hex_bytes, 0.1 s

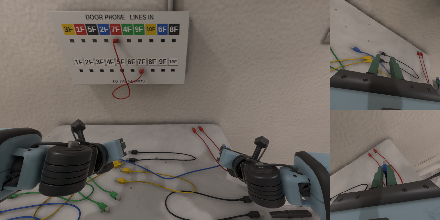R 229 395 365, 4 46 89, 95 25 -17, 12. L -157 340 325, 8 60 80, 95 -29 12, 28. Base. Head 2 31. Camera 1205, 0 51 86, 100 0 0

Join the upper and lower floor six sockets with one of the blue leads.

7F57FA7E18307F27E6FFF7FB816814813806803BEE800800800800800
